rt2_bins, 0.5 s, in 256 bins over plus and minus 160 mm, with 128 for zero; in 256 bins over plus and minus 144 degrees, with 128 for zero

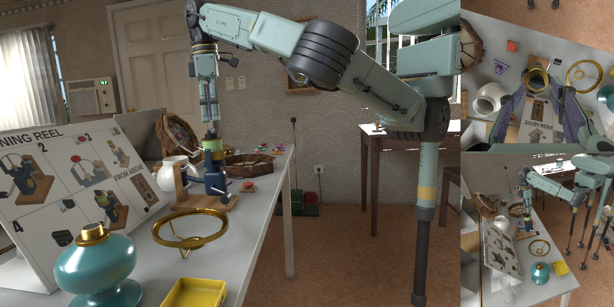R 724 -63 258, -1 0 -100, 0 100 0, 48. Camera 653 715 306, 4 -98 -20, -100 -2 -8

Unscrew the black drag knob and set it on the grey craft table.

0 132 126 99 128 128 100 159
